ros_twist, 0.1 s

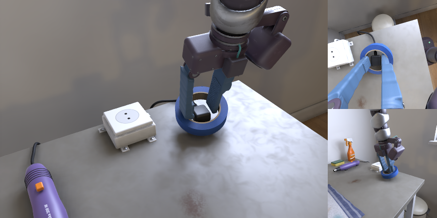R 473 -133 798, -5 -31 -95, -99 10 1, 43. Camera 775 303 1165, -33 -75 -58, -90 44 -5

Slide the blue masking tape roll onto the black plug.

twist: {linear: {x: -0.001, y: -0.002, z: -0.016}, angular: {x: 0.00, y: 0.00, z: 0.00}}
gripper: {position: 0.045}
